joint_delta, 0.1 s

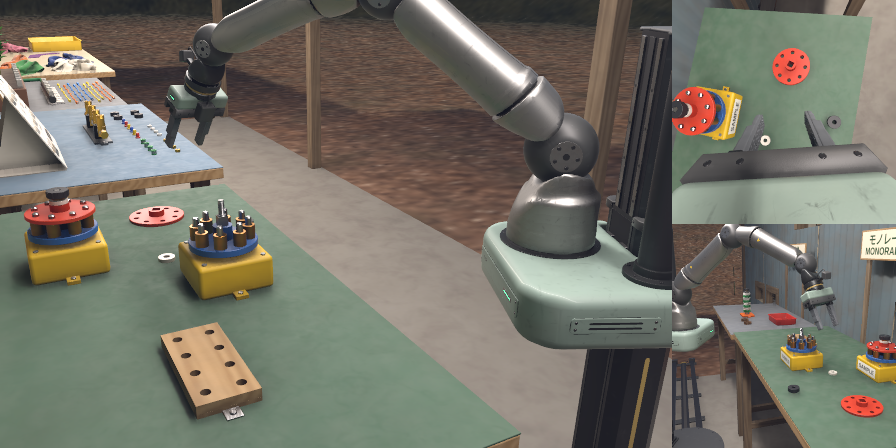R joints 11 44 -19 70 6 39 25, 711 -301 225, 37 -31 -87, -75 -65 -9, 58. Torso joints 524. Base. Camera 434 1013 527, -3 -94 -35, -100 3 0

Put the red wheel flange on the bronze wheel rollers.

R545559530452503429439500
